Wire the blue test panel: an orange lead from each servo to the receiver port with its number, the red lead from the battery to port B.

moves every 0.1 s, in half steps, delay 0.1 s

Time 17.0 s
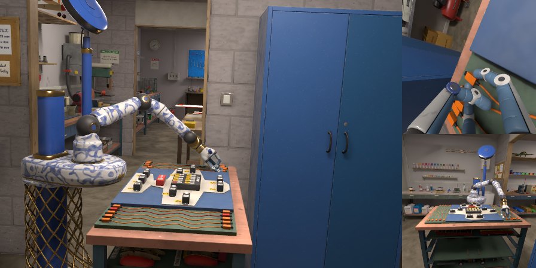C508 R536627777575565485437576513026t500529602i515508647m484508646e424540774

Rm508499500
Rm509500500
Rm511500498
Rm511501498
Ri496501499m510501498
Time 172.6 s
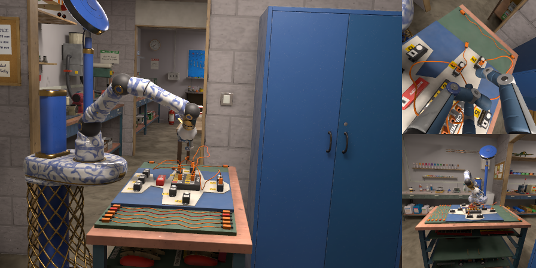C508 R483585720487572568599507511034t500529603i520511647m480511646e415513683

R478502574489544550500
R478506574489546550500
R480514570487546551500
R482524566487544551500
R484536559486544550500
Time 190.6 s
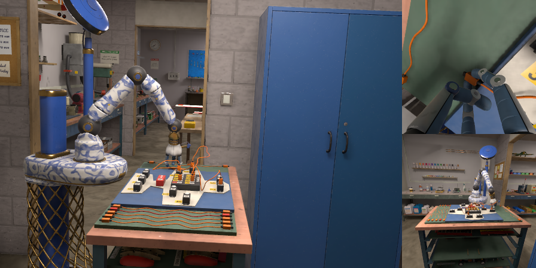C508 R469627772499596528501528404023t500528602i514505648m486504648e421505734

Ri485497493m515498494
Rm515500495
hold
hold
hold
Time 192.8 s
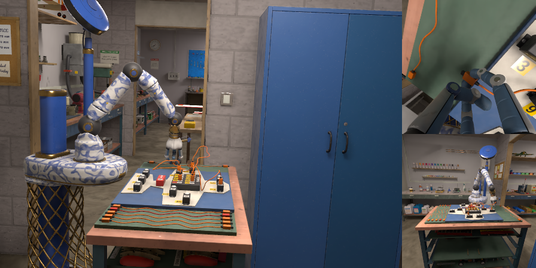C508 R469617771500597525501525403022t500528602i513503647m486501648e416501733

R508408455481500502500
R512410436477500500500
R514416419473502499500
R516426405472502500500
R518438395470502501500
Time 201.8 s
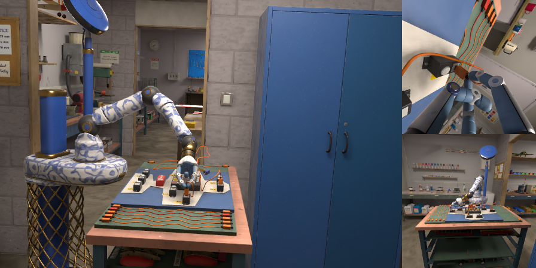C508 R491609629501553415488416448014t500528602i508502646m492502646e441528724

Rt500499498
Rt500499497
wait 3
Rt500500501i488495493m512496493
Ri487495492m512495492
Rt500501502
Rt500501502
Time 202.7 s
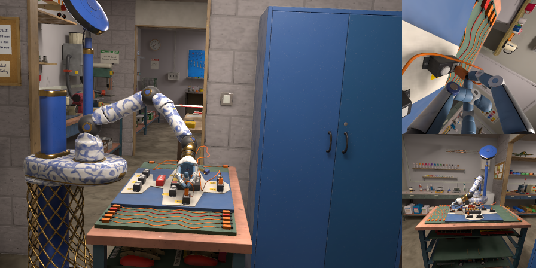C508 R491609629501553415488416448014t500527600i508502646m492502645e441528724

Ri488496493m513496493
Rt500500498
Rt500499497
hold
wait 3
R502504499
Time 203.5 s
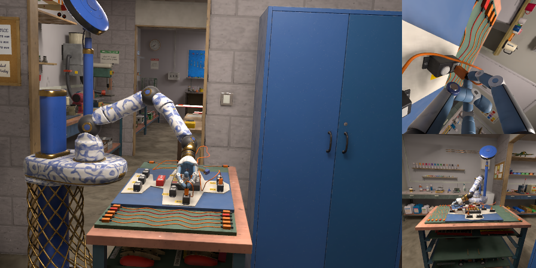C508 R491609629501553415488416448013t500527599i508502645m492502645e441528724

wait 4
Ri491497494m510497494
Ri487495492m513495492
hold
hold
Rt500500501
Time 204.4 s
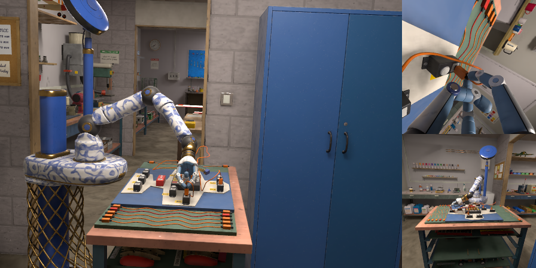C508 R491609628501553415488416448013t500527599i508502645m492501645e441528724

hold
Rt500501502m513496492
hold
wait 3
R502506499
R502510496
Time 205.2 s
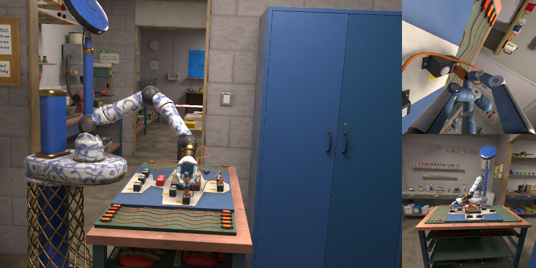C508 R491610628501553415488416448014t500528601i508502645m492502645e441528724

R503514497
R501516502
R501514504
R501512502
hold
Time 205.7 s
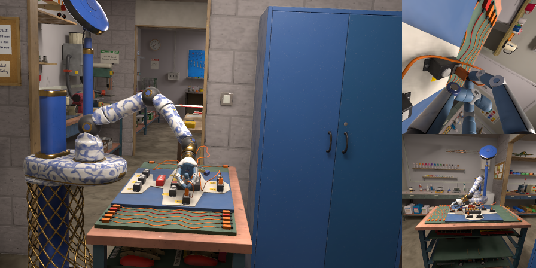C508 R491611628501552415488415448015t500529601i509503645m493504644e441529724

hold
hold
Rt500499498i502502499m496502499
Ri506504499m494504499
Rm494504500
Ri507503499m493503499
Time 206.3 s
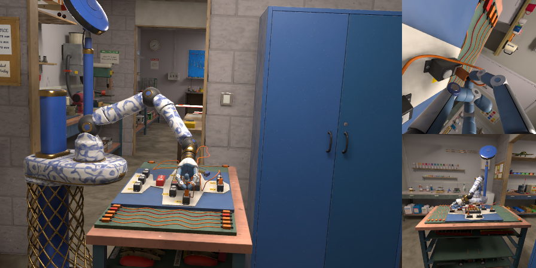C508 R491612628501553415488416448017t500528600i511504645m491505643e442530724

Rt500500501i507504500m493503499
Ri507505501m492504501
Rt500501502i504504502m494503503
Rt500501502i502503502m497502503
Rt500501502i500501502m499501503
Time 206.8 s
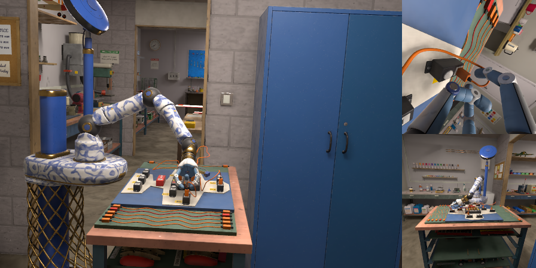C508 R491612628501553415488416447032t500528600i520510645m481510644e442530724

Rt500500501
hold
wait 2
R498496504
R499488508
R499474518504500499500
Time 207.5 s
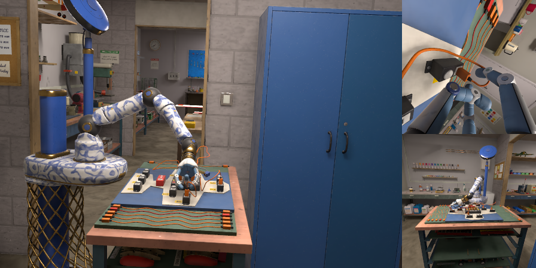C508 R491612629501553415488416447034t500528602i520511647m480511647e442530724

R500460528510500500500
R499442540521500501500
R498428548532500502500
R500418551544502500500
R502414550552502501500
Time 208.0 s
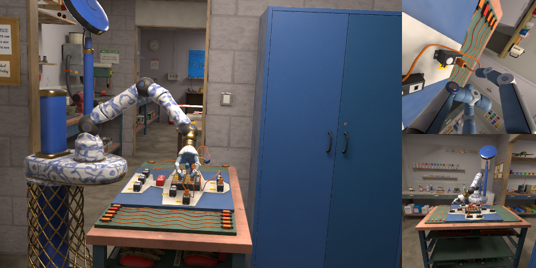C508 R491600637501564423488424436034t500528602i520511647m480511647e433516722

R501426540550500501500
R500442528542500502500
R501464517528500500500
R502480509516500500500
hold
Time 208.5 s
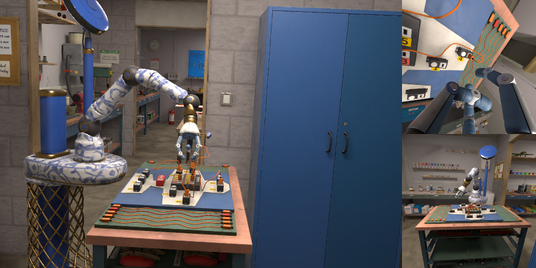C508 R491584647501588452488452413034t500528602i520511647m480511647e420505710

R500498500503500500500
hold
hold
R500500500
B502494500
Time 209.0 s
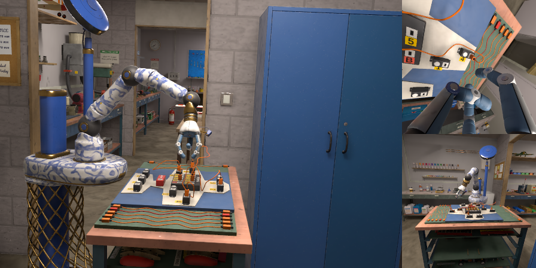C508 R491583648500589455489455411034t500528602i520511647m480511647e420505709

B506483500
B510470500
B514459500
B517450500
B519444500
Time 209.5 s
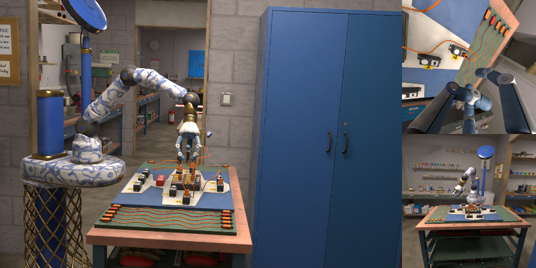C508 R491583636500589454488455412034t500528602i520511647m480511647e420505697

B520440500
B521438500
B521439500
B520442500
B517449500
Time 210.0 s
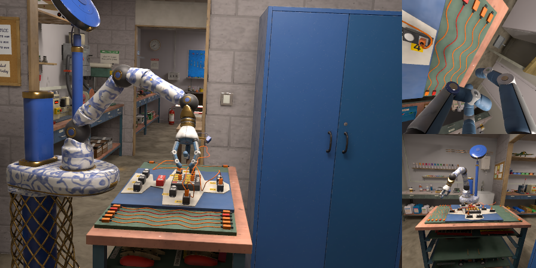C508 R489583603500589455488455411034t500528602i520511647m480511647e418505664

B514457500
B511468500
B507479500
hold
hold
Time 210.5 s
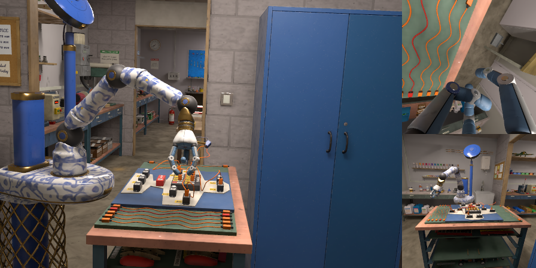C508 R489583581500589455488455411034t500528602i520511647m480511647e418505643

hold
hold
hold
hold
hold
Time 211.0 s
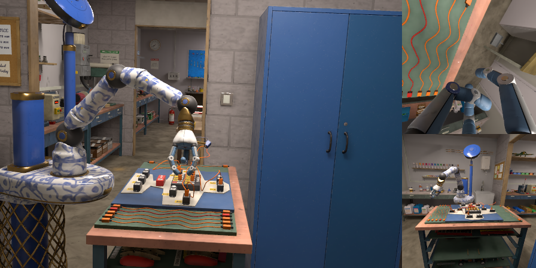C508 R488583581500589455488455412034t500528602i520511647m480511647e418505642

R505502503505502496500
R512504506509504492500
R524508511520508486500
R535514518529512479500
R547520523540518473500
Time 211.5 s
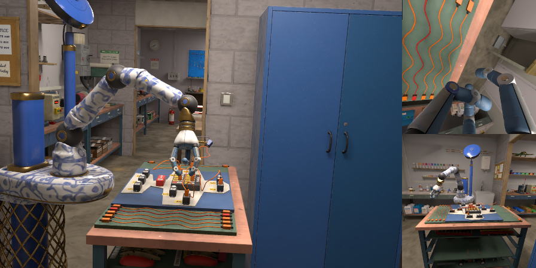C508 R491584582504592461483462409034t500528602i520511647m480511647e418506640

R557524529550522470500
R565528532556524468500
R566530534560524469500
R566532534564524471500
R564536531565524473500
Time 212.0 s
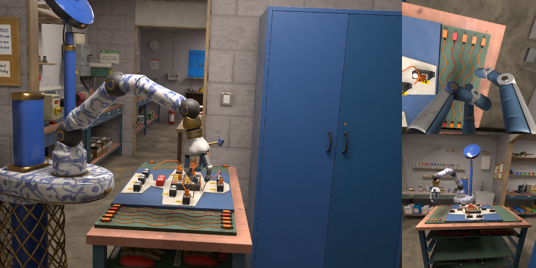C508 R507591591525597500461510408034t500528602i520511647m480511647e421514627

R556544524561522477500
R546554522555520482500
R535564518546516486500
R524568514535510490500
R515562509522506492500
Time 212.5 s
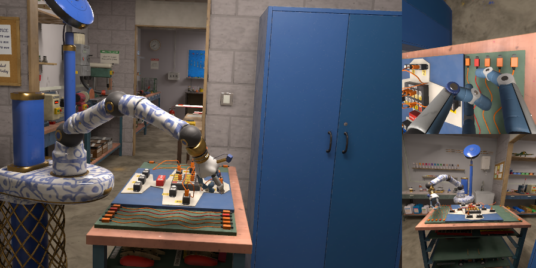C508 R521606599545579541452561437034t500528602i520511647m480511647e425535610

R508554507512504496500
R505536506
R504522505
R503510503
hold
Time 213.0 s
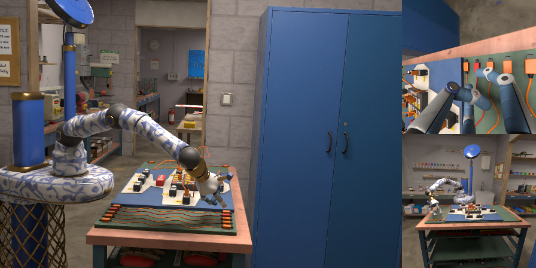C508 R523616601548574546453567442034t500528602i520511647m480511647e426541608

hold
hold
R499500496
R498500491
R497500490
R497500493
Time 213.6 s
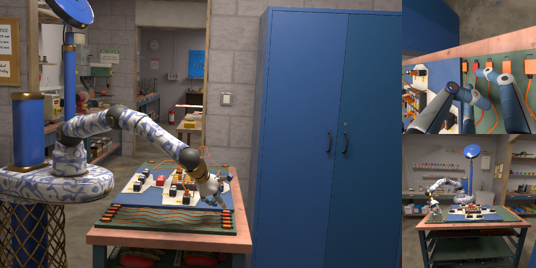C508 R523616600548574546453567442034t500528602i520511647m480511647e426542608

R498498494
hold
hold
hold
R510510510
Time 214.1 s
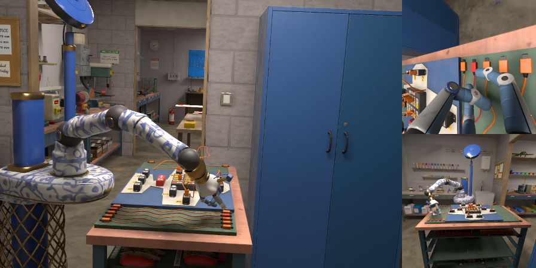C508 R523616599548574546453567442034t500528602i520511647m480511647e426542607

R519522518502500499500
R524532524
R523532522500502500500
R515528516
R508522509
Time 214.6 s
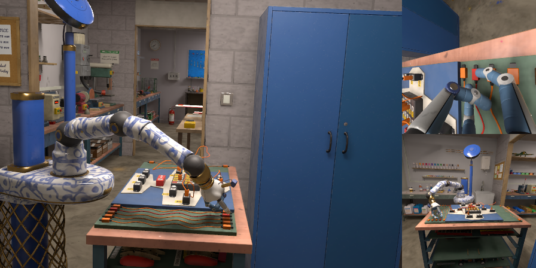C508 R528623604549574546452567443034t500528602i520511647m480511647e429548609

R501518502
R501514502
hold
R500502500i500502500
Ri500505501
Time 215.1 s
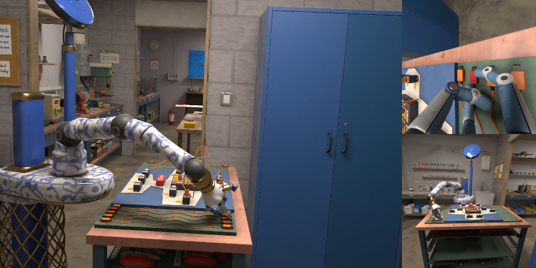C508 R529626604549574546453567443033t500528602i519510646m480511647e430551609

Ri501507501
R500502500i501509501
R500504500i502510501
R500500500i502511502
R499500498i503511502
Ri503510503
Ri503508502
Ri503507502
Ri503505501
R499504496i503504501
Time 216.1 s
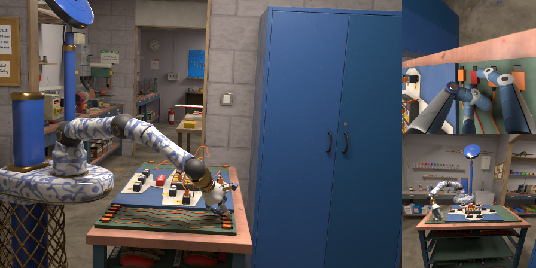C508 R529626604549574546453567443034t500528602i520513647m480511647e430550610

R498504491i503503500
R499504486i503502500
R498504481
R496500483
R494492489501502502500i502503501m501500500
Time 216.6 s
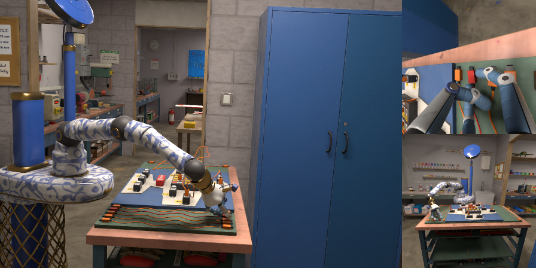C508 R529626602549574546453567443034t500528602i521511646m480511647e430552609

R493484495501510502500i501504501
R491482502498530501500i499501501
R487486506498548501500i498498500
R479488506502560499500
R478490505505566496500
